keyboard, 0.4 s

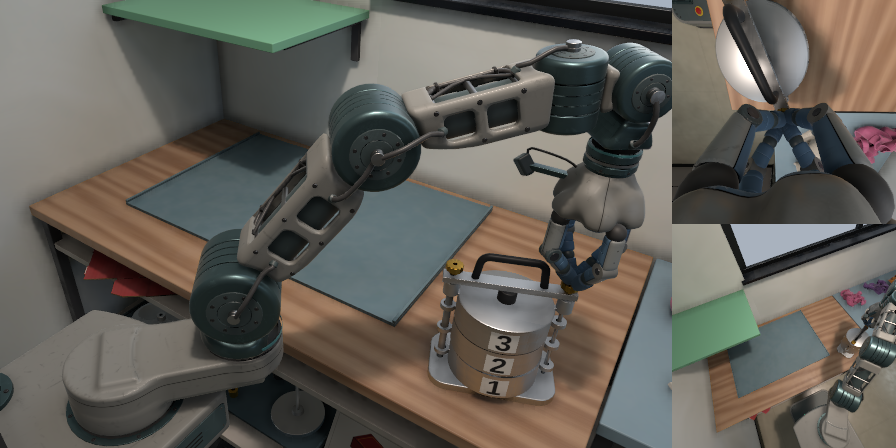R 328 463 597, 0 100 0, 98 0 20, 0, tips 0 -7 155, 12 0 157, 0 7 155, -12 0 157. Base. Camera 667, 1 55 84, 100 -2 0

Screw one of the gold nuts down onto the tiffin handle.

> e47 thumb 0 3 -2 index -3 0 -3 middle 0 -4 -3 ring 4 0 -3
